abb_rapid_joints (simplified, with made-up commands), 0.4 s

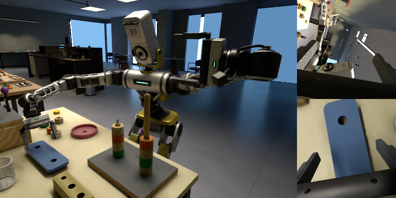R joints 82 49 -88 65 -63 72 -72, 557 -264 94, 8 52 -85, 99 -15 0, 110. L joints -55 129 51 39 26 108 -161, 479 343 499, -1 -100 2, 14 2 99, 110. Torso joints 280. Base. Camera 972 534 533, -83 -47 -28, -50 87 2
T_ROB_R: MoveAbsJ [82.0,48.7,-88.5,64.7,-62.6,71.6,-71.7], v10, fine, tool0;
T_ROB_R: g_MoveTo 109.7;
T_ROB_L: MoveAbsJ [-54.9,128.6,51.0,38.6,25.7,108.2,-161.0], v10, fine, tool0;
T_ROB_L: g_MoveTo 110.0;
Set_torso [280.2];
Set_base [0.0,0.0,0.0];

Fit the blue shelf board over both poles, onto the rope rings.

T_ROB_R: MoveAbsJ [80.7,48.3,-88.5,64.1,-62.6,70.7,-72.6], v20, fine, tool0;
